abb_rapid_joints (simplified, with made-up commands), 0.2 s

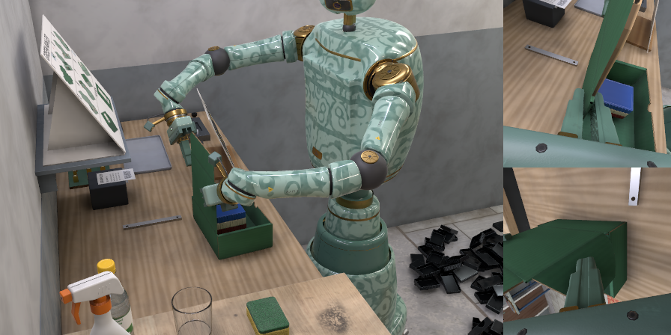R joints 86 25 -87 72 134 -71 51, 560 -24 175, -4 64 -77, 8 -76 -64, 0. L joints 68 46 -62 70 148 -83 -54, 565 201 179, 5 -84 -55, -100 -5 -1, 10. Torso joints 350. Base. Camera 964 1419 917, -34 -82 -46, -92 39 -2
T_ROB_R: MoveAbsJ [86.4,25.2,-87.3,72.2,133.7,-70.6,51.1], v10, fine, tool0;
T_ROB_R: g_MoveTo 0.0;
T_ROB_L: MoveAbsJ [67.6,45.6,-62.1,70.0,148.3,-83.4,-54.1], v10, fine, tool0;
T_ROB_L: g_MoveTo 10.0;
Set_torso [349.9];
Set_base [0.0,0.0,0.0];

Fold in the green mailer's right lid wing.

T_ROB_R: MoveAbsJ [86.7,24.6,-89.3,76.2,132.3,-67.5,58.4], v150, fine, tool0;
T_ROB_L: MoveAbsJ [64.6,48.7,-60.4,77.1,143.6,-75.8,-56.6], v150, fine, tool0;
T_ROB_L: g_MoveTo 5.2;
Set_base [0.0,0.1,0.0];
